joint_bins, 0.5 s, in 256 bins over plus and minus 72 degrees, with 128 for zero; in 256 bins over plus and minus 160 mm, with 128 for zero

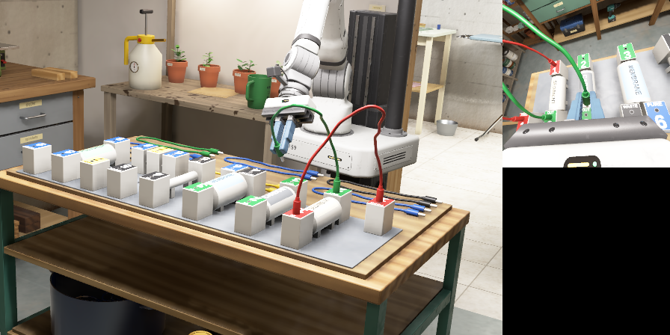R joints -27 27 107 -34 3 -125, 651 289 1022, 62 28 -73, 17 -96 -22, 13. Torso joints 512. Base. Camera 1876 1263 1424, -73 -63 -28, -66 75 6

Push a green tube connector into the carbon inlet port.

137 145 110 104 100 119 1 128 128 128 128
